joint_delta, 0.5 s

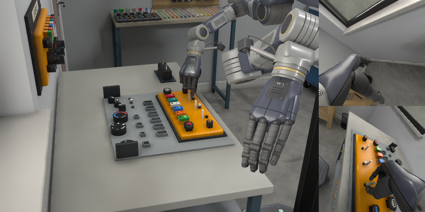R joints 86 82 -110 112 101 -44 -44, 376 -240 64, 2 1 -100, 50 87 1, 8, tips 15 30 124, 16 62 125, 7 44 67, -10 41 60, -21 40 55. L joints -2 83 58 91 -58 -93 -35, 472 505 282, 0 0 -100, -73 -68 0, 96, tips 15 12 123, 21 -106 124, 4 -106 125, -13 -107 122, -28 -104 102. Torso joints 608. Base. Camera 785 1051 673, -18 -88 -45, -98 21 -1

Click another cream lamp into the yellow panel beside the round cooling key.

R491507506498502493511501t500500500i500500500m499500504r500500504l500500505 B500500500
